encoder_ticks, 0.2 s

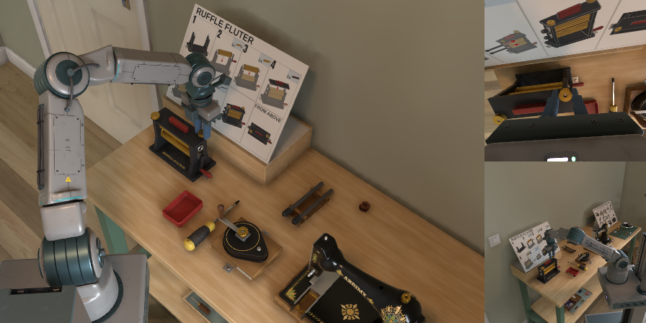R joints -8 52 -61 94 -131 -65 -17, 531 -276 148, 0 0 -100, -75 -66 0, 25. Torso joints 562. Base. Camera -594 -313 1305, 66 -4 -75, -6 -100 0
1951,2635,1349,3117,562,1304,1851,25,562,0,0,2048

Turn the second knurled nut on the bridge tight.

1927,2676,1290,3115,611,1263,2158,0,562,0,0,2048
